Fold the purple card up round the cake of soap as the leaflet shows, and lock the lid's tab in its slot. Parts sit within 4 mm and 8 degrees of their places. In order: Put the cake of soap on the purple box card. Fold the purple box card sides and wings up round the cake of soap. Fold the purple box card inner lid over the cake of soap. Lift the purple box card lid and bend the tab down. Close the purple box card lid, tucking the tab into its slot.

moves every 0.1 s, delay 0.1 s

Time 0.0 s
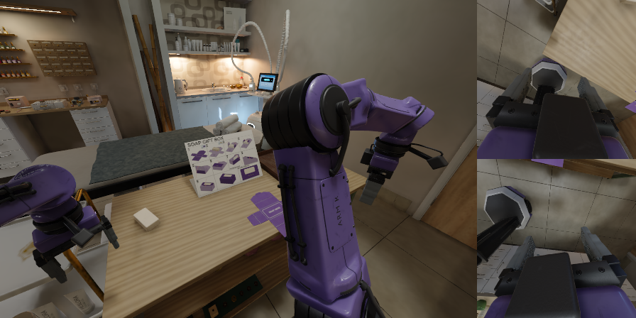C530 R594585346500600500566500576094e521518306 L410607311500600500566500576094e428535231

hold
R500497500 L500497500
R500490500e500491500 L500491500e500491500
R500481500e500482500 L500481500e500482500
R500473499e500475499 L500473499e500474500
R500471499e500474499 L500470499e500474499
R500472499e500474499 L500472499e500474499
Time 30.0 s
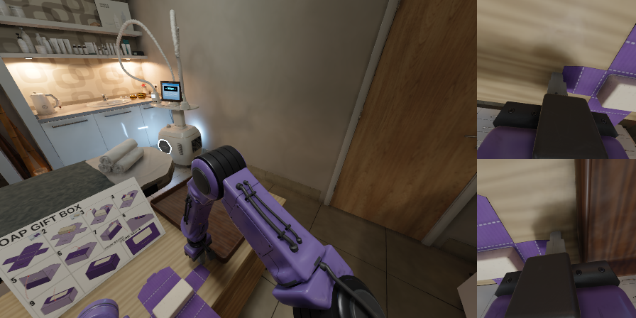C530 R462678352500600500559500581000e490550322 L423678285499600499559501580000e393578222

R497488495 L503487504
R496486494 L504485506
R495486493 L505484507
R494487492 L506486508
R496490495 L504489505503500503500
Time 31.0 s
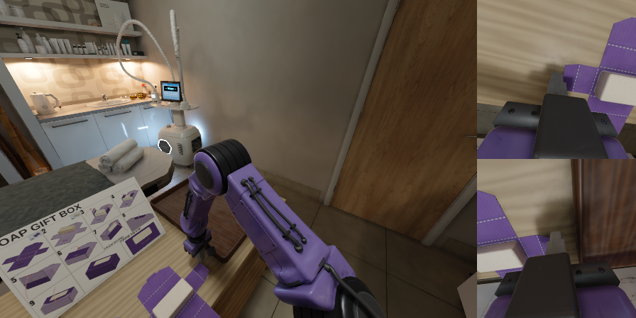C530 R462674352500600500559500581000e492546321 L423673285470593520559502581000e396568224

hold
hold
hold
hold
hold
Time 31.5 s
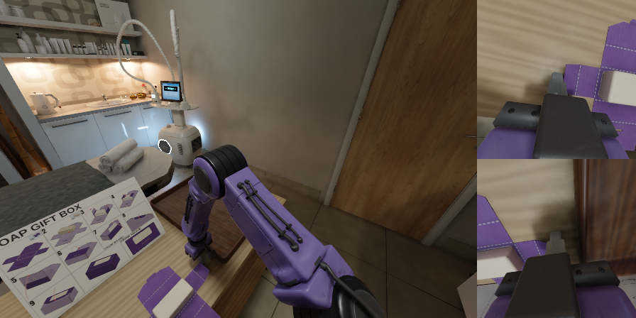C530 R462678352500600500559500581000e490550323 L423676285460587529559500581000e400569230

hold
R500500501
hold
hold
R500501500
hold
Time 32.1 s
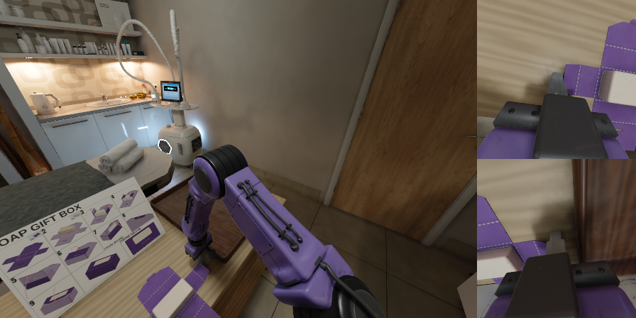C530 R462678352500600500559500581000e490550323 L423676285460587529559500581000e400569230

hold
R499500497 L502500502
R497500495 L504500504
R496494494 L505494506
R495487494 L505487506
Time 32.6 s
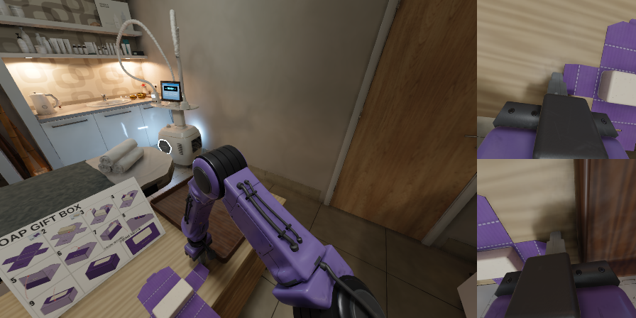C530 R462678352500600500559500581000e490550322 L424676285460587529559500581000e401569230

R495482493 L505482508
R494481492 L506481508501500501500
R493480489 L508480511503500504500
R491480487 L510480513506500508500
R489481484 L512480515509500513500e523492519
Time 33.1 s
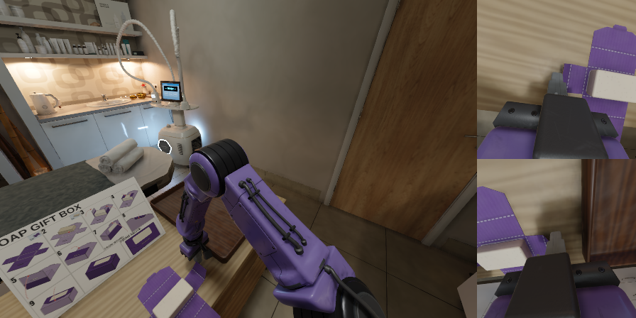C530 R459671348500600500559500581000e490544318 L426669289458586530559500581000e403565232

R487483482 L514481517511500516500e529496524
R486486481 L516484518513500518500e530505526
R486489481 L517487519513500518500e524518524
R486494480 L518492519512501515500e504546514
R485498480 L516496519510501512500e487570502
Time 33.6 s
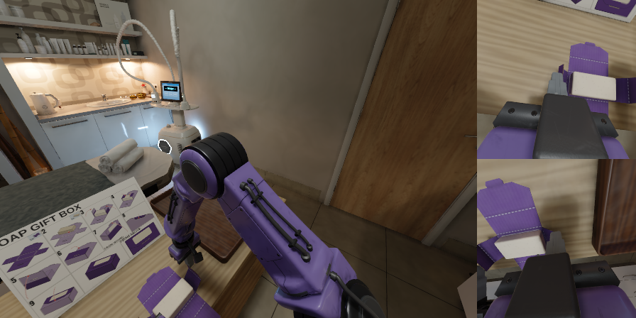C530 R454664341500600500559500581000e489539311 L433661296440568543559501581000e415565242

R486502481 L513501517506500508500e487565497
R487505483 L509505515e496547498
R490507487 L508507513e502530500
R493507491 L507508510e503523500
R494506492 L505507506e500517498
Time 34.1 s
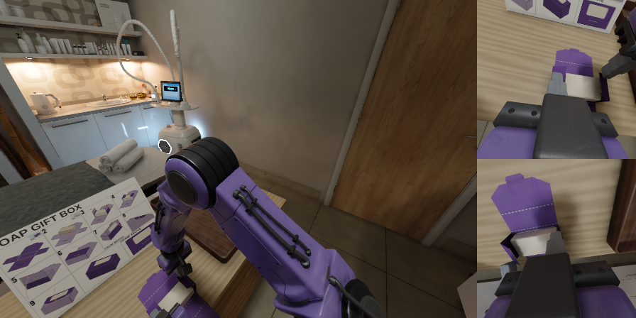C530 R448664333500600500559500581000e485539306 L439661304433556549559501581000e413588242

R495504493 L502506503e499514497
R496503495
L500502500
hold
hold
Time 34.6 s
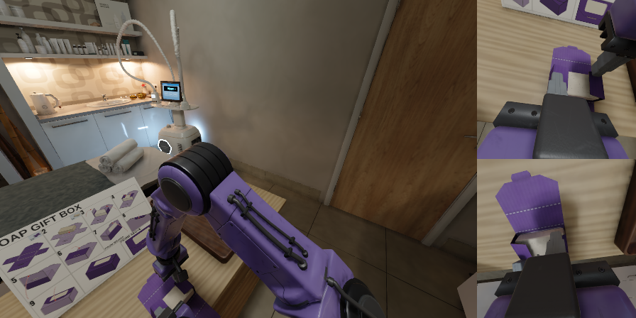C530 R446666330500600500559500581000e483541305 L440664306433556549559501581000e413594242

hold
R493497491500500500540
R487495481500500500540
R482496474501500500540
R482498474501500499540
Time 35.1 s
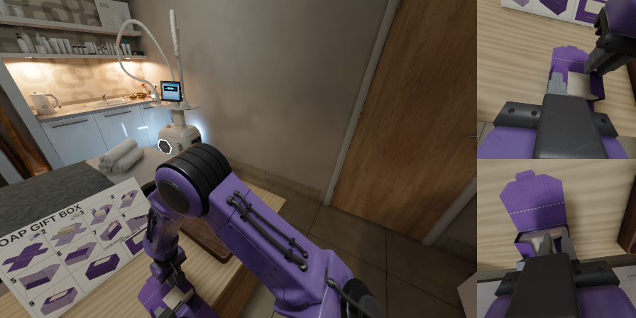C530 R444666327500600500559500581036e482540302 L440664305433556549559501581000e413594241

R486501481502500499540e492504486
R492503489501500499518e496503494
R497504496e499503501
R499503499e500502504
R499502500500500500500e501501504 L500497500
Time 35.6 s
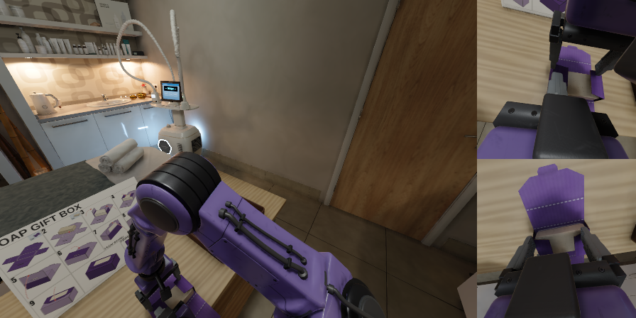C530 R439666320501600502559498581093e479541297 L440664306433556549559501581000e413593242

Re500500503 L501492499
R500500500 L506486496
L514484492498500497500
L530495487490500487500e499502499
L543509484482500476500e498510497
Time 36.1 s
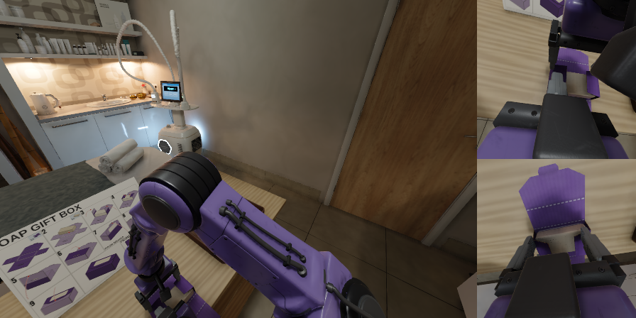C530 R438666320501600502559498581093e479542298 L442660304434557549559500580000e412592242

L553520482477500468500e499518496
L556524482475500466500e502524496
L559524481475500465500e505529496
L558522481475500465500e507532495
L552518483478500469500e508530495
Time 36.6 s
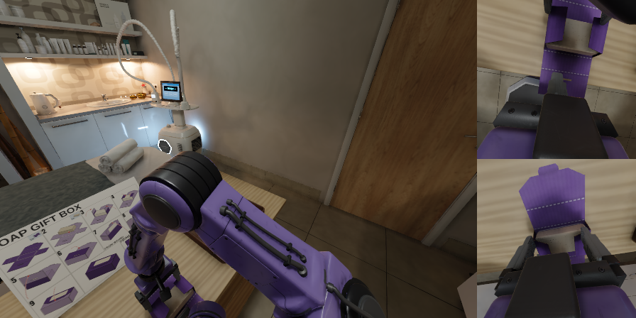C530 R438666320501600502559498581093e480541298 L464667296467591523559501580000e413599240

L542514487482500475500e509526496
L526509492489500484500
hold
L503501499
hold
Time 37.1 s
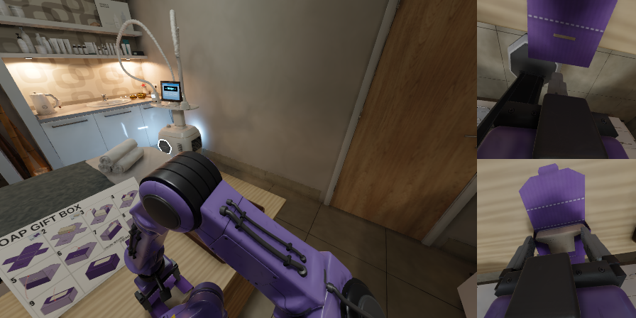C530 R438666320501600502559498581093e479541298 L481672291499600500559501580000e416609239

hold
L500508501500499500540
L499516502501499500540
L499521502502499502540
L498520502504500504540e505509499
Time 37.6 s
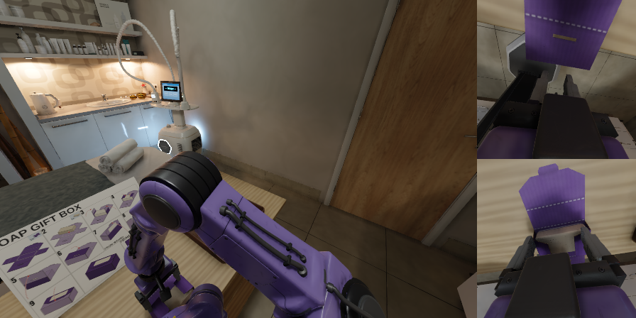C530 R438666320501600502559498581093e479541298 L481676291500600500559500581043e416610239

L497514502504500506540e505506501
L496508503504500505522
L496503503503500504500
L496500503502500503500
L498496502502500503500
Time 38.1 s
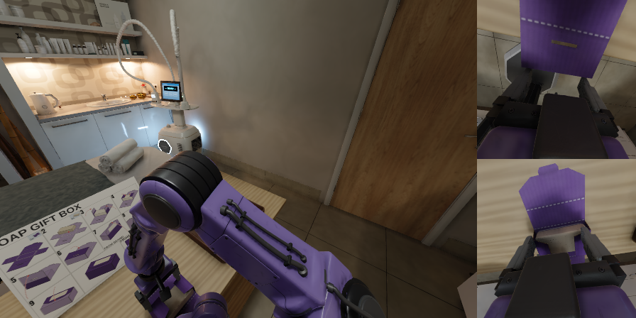C530 R438666320501600502559498581093e480541298 L479680292493600505559500581094e418612239

L499492501502500503500
L499487501502500503500
L498483502503500504500
L497480503504500505500e499488504
L495478504504500506500e499487504
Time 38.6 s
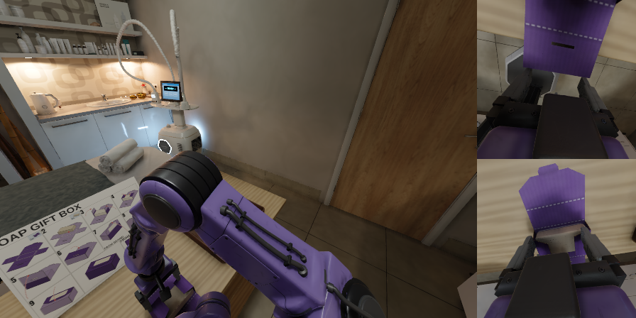C530 R438666320501600502559498581093e480541298 L478676293488599509559500581094e417608240

L492477506505500507500e499484505
L489476507506500509500e499482506
L486475509508500511500
L483475512509500513500
L480475515510500514500
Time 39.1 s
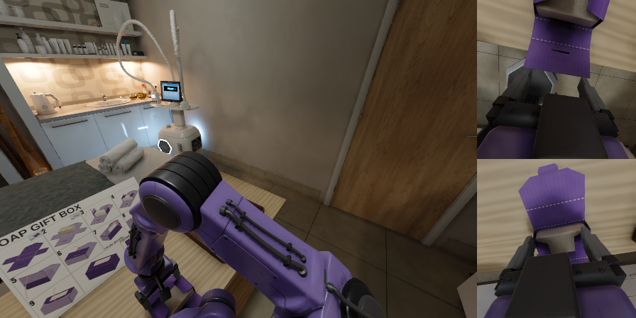C530 R438666320501600502559498581093e479541298 L474665296475595518558500581094e417601243

L477477517511500516500e502478506
L473480519512500518500e503482505
L471484520513500519500e506485506
L470489522514500520500e507487506
L470494522515500521500e507492505
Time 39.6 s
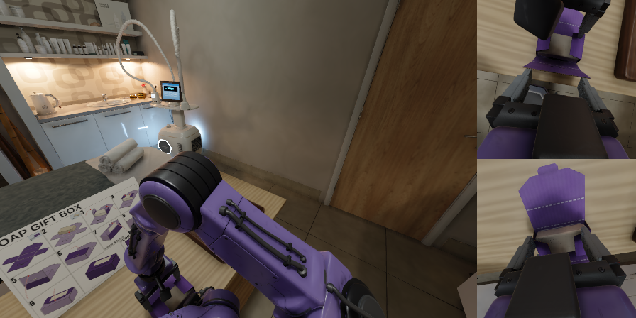C530 R438666320501600502559498581093e480541298 L463656304452581535558500581094e418591246

L472498520515500521500e507506503
L476500517515501521500e507519501
L484501511510500515500e504520499
hold
L499500501502500502500
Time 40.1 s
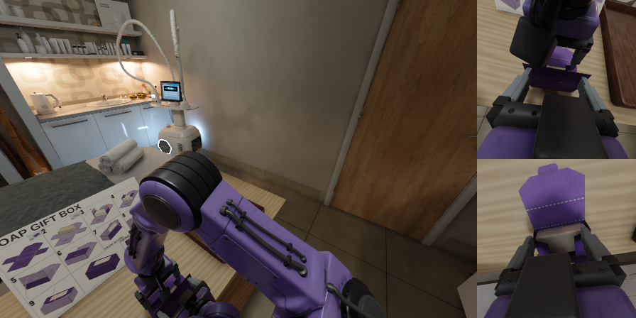C530 R438666320501600502559498581093e480541298 L452655312432555549558500581094e421594247

hold
hold
L500500500
R500501501500500500492 L497502502502500503500e502505500
R501501502 L492505506506500509500e505515499
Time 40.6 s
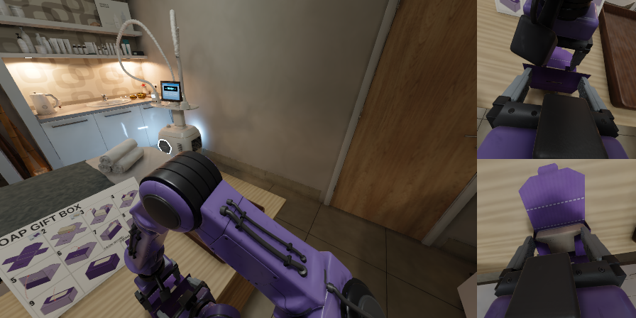C530 R438666320501600502559498581093e480541298 L452655312432554549559500581094e421595247

Re501501505 L490508507508500511500e507522498
R501501502 L493509506506500508500e505521497
Re502501506 L496509503e502517496
L499509501e501515496
L500508500e501513496
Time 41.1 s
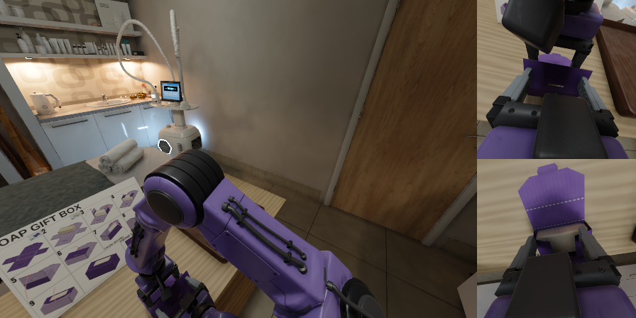C530 R439666320501600502559498581085e480541300 L450658314426542553558500581094e423603246

L499507501e500512496
R498499502 L498506501500500500500e499509496
R494494506499499501500 L497505502501500501500e500510496
R487489512498499501500 L496505502501500502500e501511496
R480487519498499501500 L496506503502500503500e502512496
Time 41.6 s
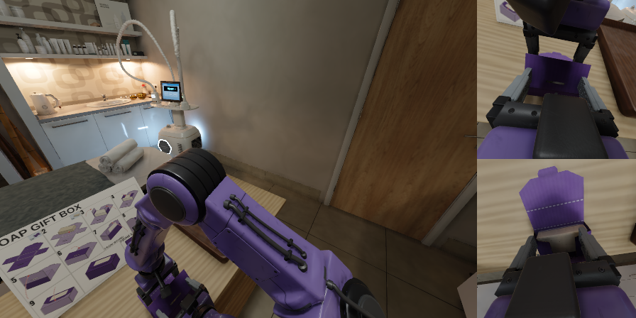C530 R437665322501600501559499581085e481541301 L449660315426541553559500581094e423608244

R471491526 L496506502503500503500e503512496
R461499531 L497506502503500504500e504512496
R456509533 L498507501503500504500e504512496
R458518531 L498508501502500503500e504512496
R467520524 L499507500501500502500e503510496
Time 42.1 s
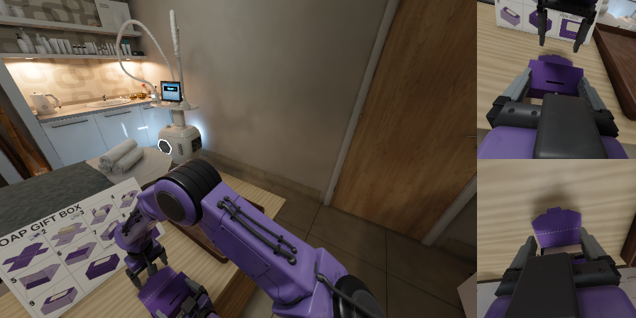C530 R423664334501600499558500581085e478549307 L448662315424534555559500581094e425613242

R481514513 L499505500
hold
hold
hold
hold
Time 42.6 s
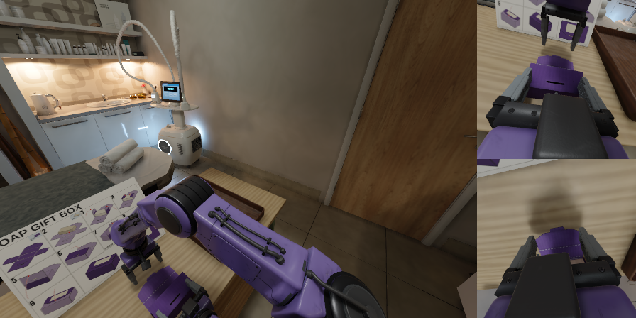C530 R416668339500600500558500581085e475561311 L448663315423531556559500581094e425616241

hold
R495513504501500502461
R492525507502501503500
R494529506
R497523503
R500514500
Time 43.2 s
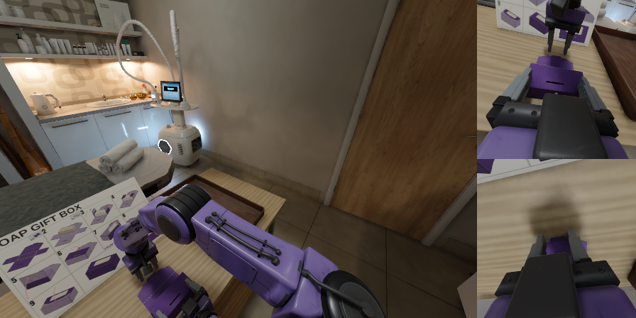C530 R414676340498600501559500581046e473566311 L448663315423531556559500581094e425616241

R502509499
R502504499
R504502498
R503501498
R503500499
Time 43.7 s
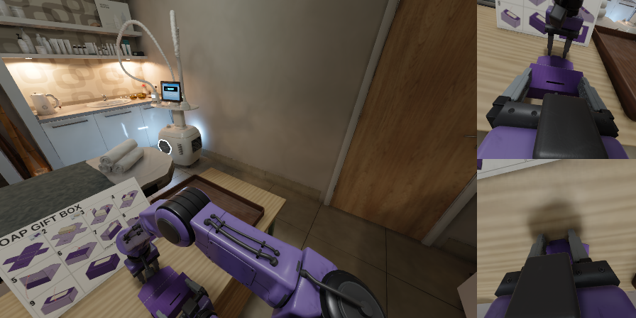C530 R415678340497600502559500581046e473568311 L448663315423531556559500581094e425616241

R501498499499500498500
R501497499498500497500
R502494499497500496500
R502492499497500496500
R503487498496500496500
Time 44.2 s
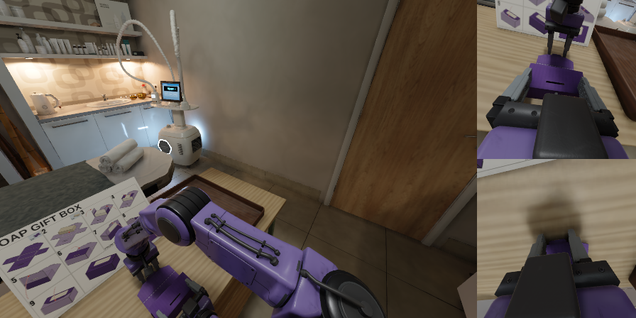C530 R415677339500600500559500581046e473568311 L448663315423531556559500581094e426616241

R504485497497500496500
R503488498497500497500
hold
R501499499499500499500
R500501500
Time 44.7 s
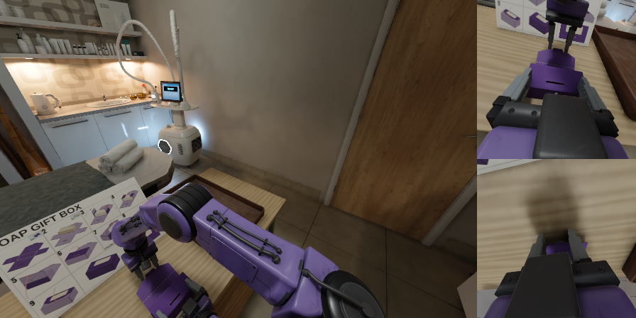C530 R416672339504600496559500581046e474566312 L448663315423531556559500581094e425616241

hold
hold
hold
Re504501507
R501501499e508503516
Re512505522
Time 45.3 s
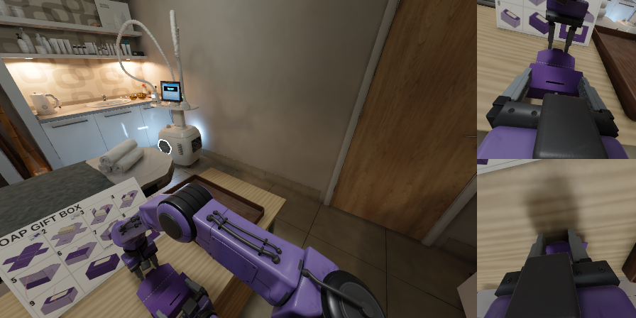C530 R416672339504600497559500581046e474566312 L448663315423531556559500581094e425616241

Re515508525
Re515511525
Re516514525
Re516516524
Re516519523
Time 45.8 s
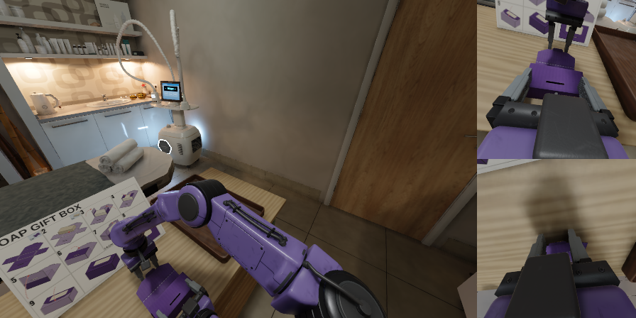C530 R416672339505600497558500581046e480569322 L448663315423531556559500581094e425616241

Re517520521
R502497499499501499500e516516517
R504489497498501498500e511507512
R508480494
R513475491498500498500
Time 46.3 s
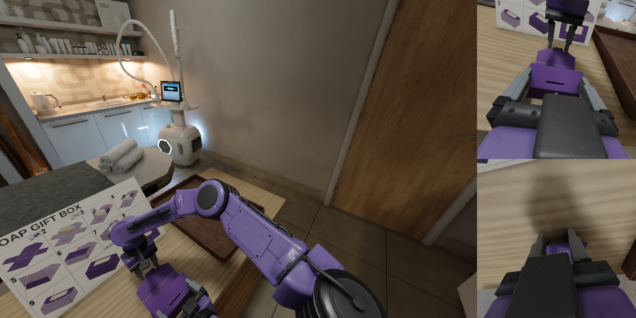C530 R417670338505600497559499581046e487576330 L448663315423531556559500581094e425616241

R517474488499500499500
R521476485500500500500
R525479483501500502500
R528484480501500503500e527471509 L499504500
R529489480502500504500e528474508
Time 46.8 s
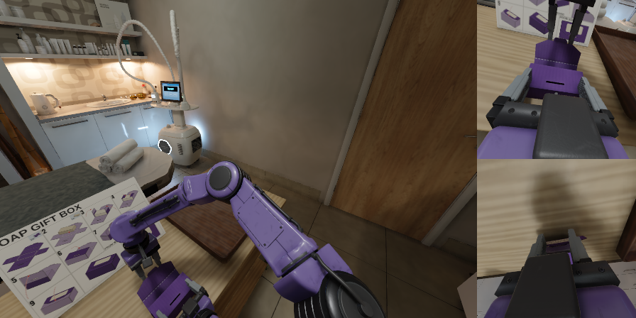C530 R424659333505600496559500581046e495564334 L448663315423531556559500581094e425616241

R528494480503500505500e525477505
R527498481504500506500e522478502
R526502482505500506500e519481500
R521503485505500507500
R511502493507500509500
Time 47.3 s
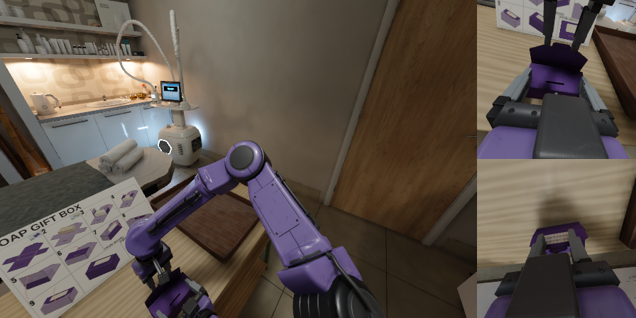C530 R437656324497600502559500581046e506553336 L448663315423531556559500581094e425616241

R496497503510500514500
R480492515515500521500e499481488
R467490524518500526500e494486488
R460493529520500528500e491500496
R458498529519500528500e490518506
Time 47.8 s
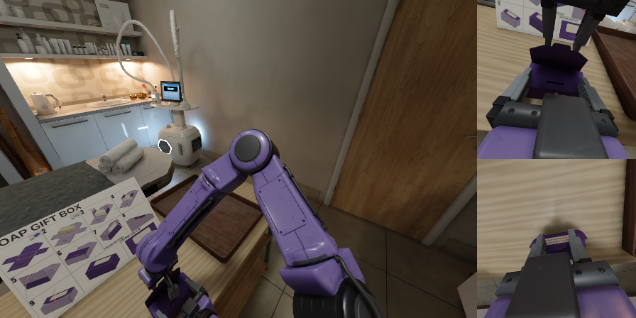C530 R434654326472594521559500581046e508545332 L448663315423531556558500581094e425616241

R460503527518500526500e491533515
R468505522514500521500
R481503513
hold
R497500502501500502500
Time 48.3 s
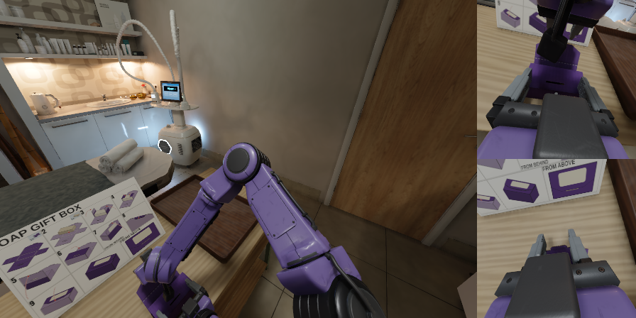C530 R420655336444572541559500581046e504555336 L448663315423531556559500581094e425616241

hold
hold
hold
hold
hold
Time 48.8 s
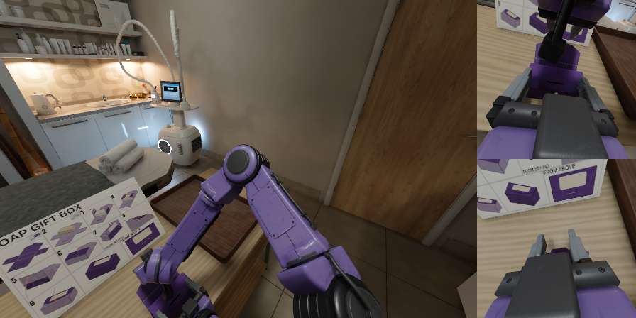C530 R419655337442571541559501581046e504556337 L448663315423531556559500581094e425616241

R499501501
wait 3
R501501500500500499460
R502502499501500499460
R502502499501500500460
R502502498500500500486
R502504498
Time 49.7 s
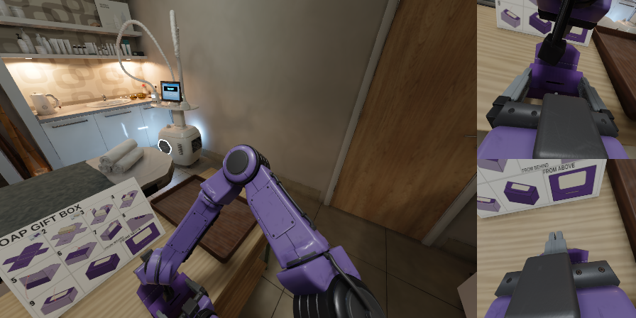C530 R419656336443571542559500581000e504556336 L448663315423531556559500581094e425616241

R503505497
R505504497
R506501496
R507501496
R504504498
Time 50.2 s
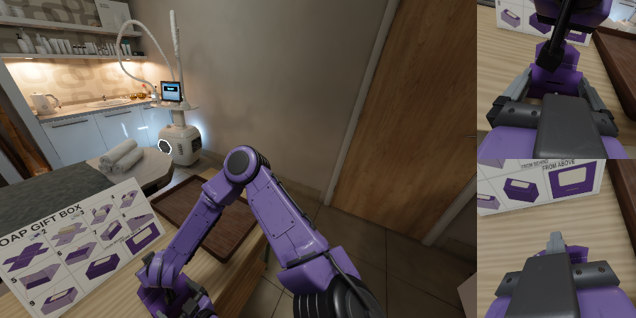C530 R421656335443570542559500581000e505557337 L448663315423531556559500581094e425616241

R495515504497500496500
R486527511495500492500
R483535513493500490500
R484537512493500490500
R490535508493500491500
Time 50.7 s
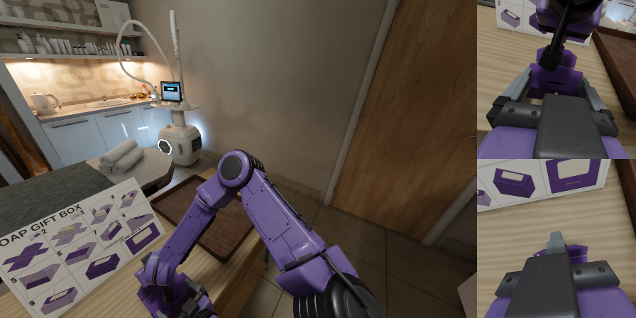C530 R418663337448576539559499581000e500559335 L448663315423531556559500581094e425616241

R495532504494500492500
R501526500
R501515500
hold
R501503500499500499500
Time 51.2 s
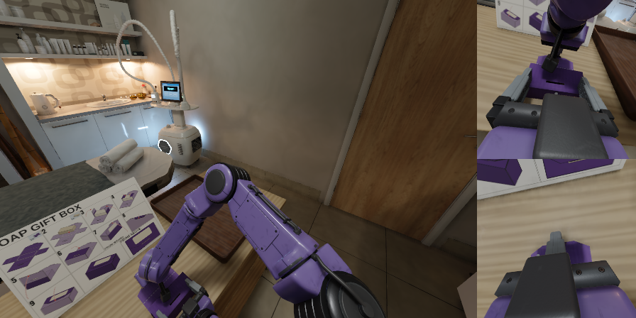C530 R415676339455583533559500581000e492565333 L448663315423531556559500581094e425616241

R499498502496500493500
R496494504492500487500e488486485
R493488505489500483500e494496494
R493482504485501479500e507514510
R497477501480501473500
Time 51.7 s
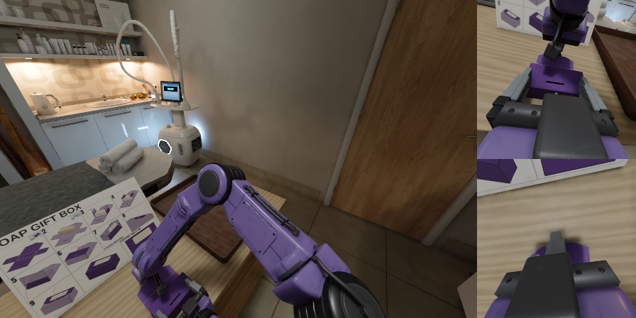C530 R415674341466590527559498581000e490563330 L448663315423531556559500581094e425616242

R501478499479500475500
R501485497485499484500
hold
R500499499499499498500
hold
